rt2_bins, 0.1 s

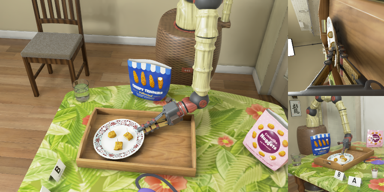R 659 -194 797, 39 -85 -35, -15 32 -94, 2. Camera 1512 -92 1696, -77 -8 -64, -11 99 0

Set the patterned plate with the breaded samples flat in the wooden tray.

0 128 128 125 130 129 128 255
